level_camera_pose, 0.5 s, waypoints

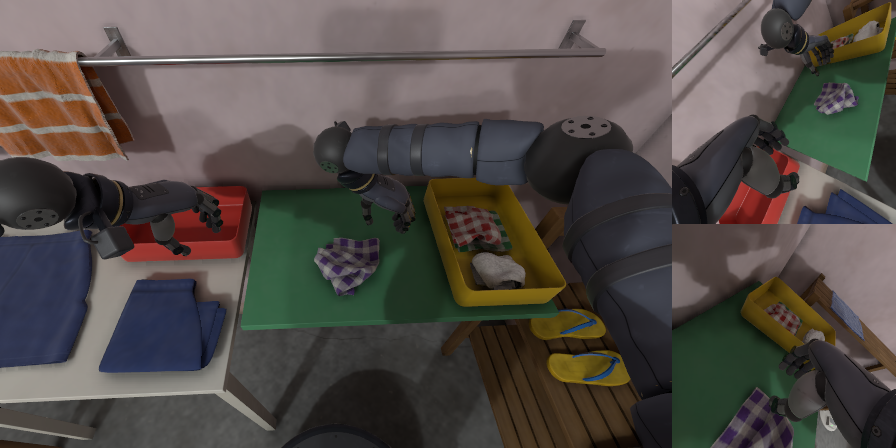R 102 498 431, -1 100 0, 100 1 8, 42, tips 15 18 124, 21 75 126, 4 75 125, -12 76 122, -28 78 109. L -228 405 311, 5 100 7, -60 8 -79, 43, tips 15 -18 124, 21 -76 125, 4 -76 125, -13 -76 122, -28 -79 109. Base. Head 0 50. Camera 1418, 0 77 64, 100 0 0
R525625358499600500600501508042t500500500i500500500m500500500r500500500l500500500 L443601328505600507440508421043t500500500i500500500m500500500r500500500l500500500 B500500500 E500500

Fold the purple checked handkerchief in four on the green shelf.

R511636359502600500600498498040t500501500i500499500l500499500 L443601328505600507440508421044 E501500
